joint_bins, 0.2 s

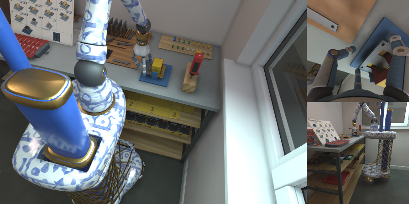R joints -5 32 -23 120 24 31 55, 441 -98 903, 1 0 -100, 0 -100 0, 100, tips 0 -14 147, 70 41 146, -70 40 147. Torso joints 585. Base. Camera -395 -291 1628, 62 6 -78, 22 -97 10

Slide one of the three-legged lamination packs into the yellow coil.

123 128 128 130 128 127 133 180 128 128 128 128 128 128 128 128 128 128 128 128 128
